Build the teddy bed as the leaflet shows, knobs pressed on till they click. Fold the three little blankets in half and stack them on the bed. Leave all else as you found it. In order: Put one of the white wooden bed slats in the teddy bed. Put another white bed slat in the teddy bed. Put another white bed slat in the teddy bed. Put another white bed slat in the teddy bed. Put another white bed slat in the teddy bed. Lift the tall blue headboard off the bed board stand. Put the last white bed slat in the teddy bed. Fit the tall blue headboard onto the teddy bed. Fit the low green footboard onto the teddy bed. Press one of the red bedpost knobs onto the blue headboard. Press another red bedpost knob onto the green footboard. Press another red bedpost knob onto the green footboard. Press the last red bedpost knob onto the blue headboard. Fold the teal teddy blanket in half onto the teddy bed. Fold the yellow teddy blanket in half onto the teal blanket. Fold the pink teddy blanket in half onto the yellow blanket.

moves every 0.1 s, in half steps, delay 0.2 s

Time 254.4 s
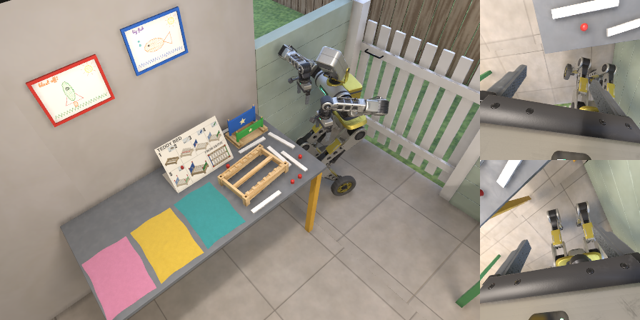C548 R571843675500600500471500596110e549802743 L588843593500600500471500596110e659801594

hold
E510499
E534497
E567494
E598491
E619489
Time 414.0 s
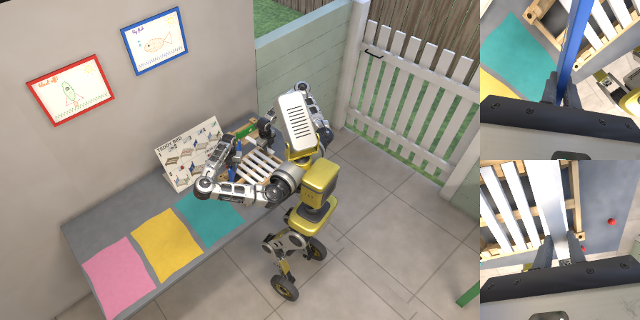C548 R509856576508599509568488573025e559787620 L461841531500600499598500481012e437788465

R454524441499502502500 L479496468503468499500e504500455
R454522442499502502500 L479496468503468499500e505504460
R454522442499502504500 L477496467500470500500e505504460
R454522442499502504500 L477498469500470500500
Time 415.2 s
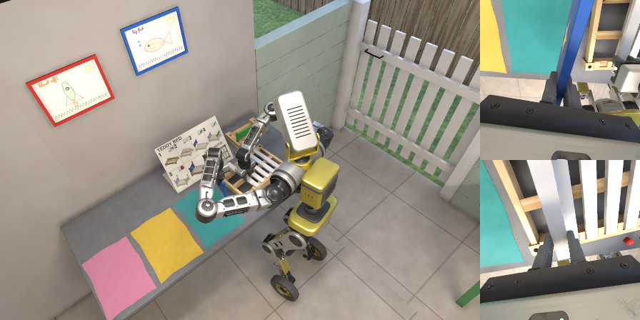C548 R480872538506600507572491569025e518796592 L446840509500600500585500552012e441792439

R497534497 L487498481502480501500
R500528500e496508494 L490498486500486500500
R500518500 L492498491500492500500
R500508500
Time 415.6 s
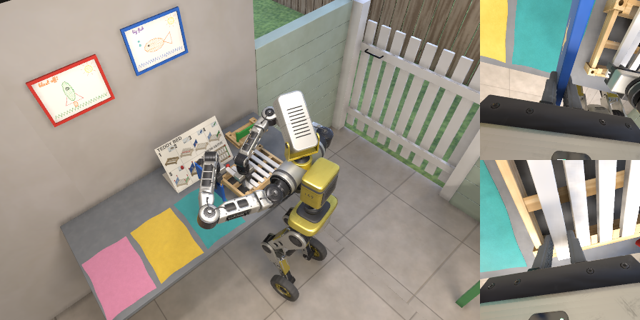C548 R478879536505600506572492569025e515801589 L442840504500600500574500567012e443794433

hold
hold
hold
R500504500 L500498500
R501510498
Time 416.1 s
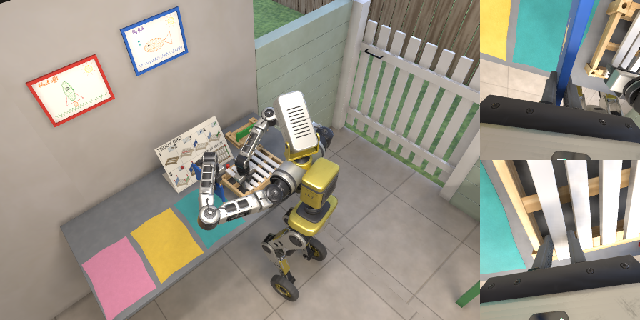C548 R478881536505600506572492569025e514801588 L442840503500600500573500569012e443795432

R501510498
R500510500
R502510501
R502510501
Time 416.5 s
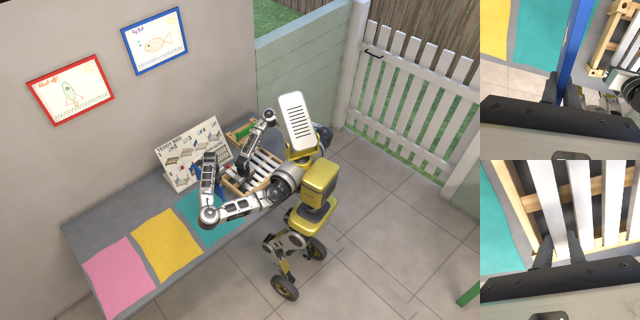C548 R478883536505600506572492569025e514802588 L442840503500600500573500569012e443795432

R502510501
R500508500
R500508500
hold
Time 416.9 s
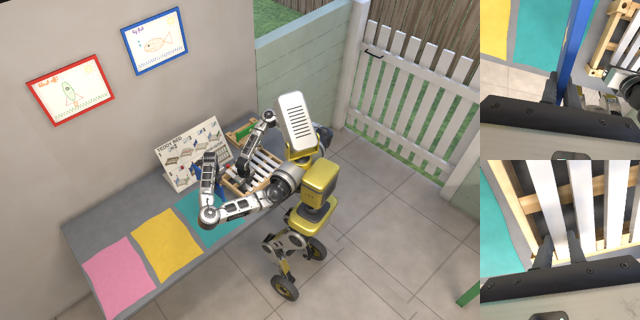C548 R478884536505600506572492569025e514803587 L442840503500600500573500569012e443795432

L500500500500498500500
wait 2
R502504501
R502502501
R503500499
R503498499
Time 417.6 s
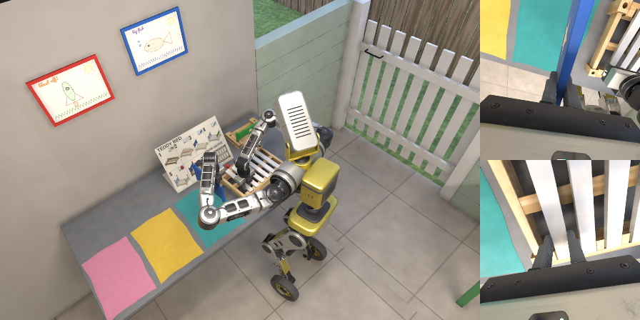C548 R478884536505600506572492569025e514804587 L442840503500600500572500569012e443795432

hold
hold
R503500499
hold
R500500500
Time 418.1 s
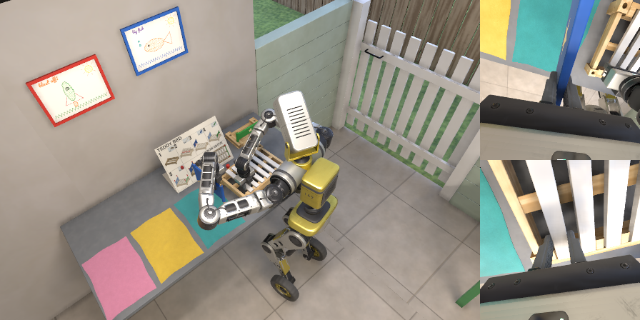C548 R478884536505600506572492569025e514804587 L442840503500600500572500569012e443795432

L500498500
R500500500500500500510
hold
hold
hold
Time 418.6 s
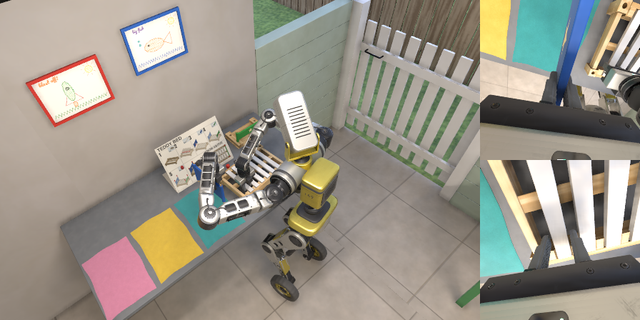C548 R478884535505600506572492569035e514804587 L442840503500600500572500569012e443795432

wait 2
E509501
E532503
E563507
E587509
